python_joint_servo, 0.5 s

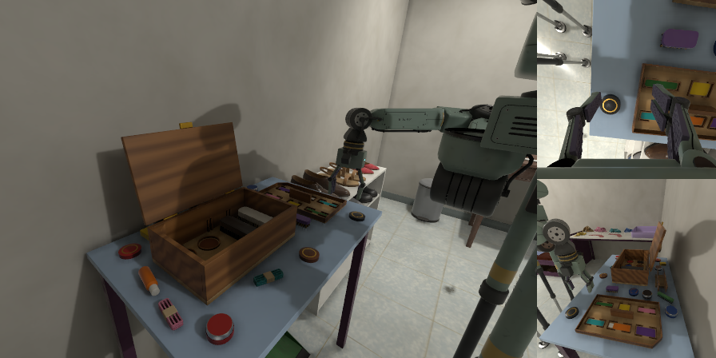R joints 94 104 -81 132 -69 85 -62, 538 -128 113, -1 9 -100, 98 18 0, 79. Torso joints 613. Base. Camera 218 643 456, 61 -70 -36, -75 -66 3
arm.servo_j([1.633, 1.807, -1.409, 2.296, -1.207, 1.485, -1.078])
arm.gripper.move(0.079)
torso.move(0.613)
base.move(0.000, 0.000, 0.000)

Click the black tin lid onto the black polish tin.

arm.servo_j([1.857, 1.775, -1.483, 2.297, -1.271, 1.442, -1.009])
torso.move(0.615)
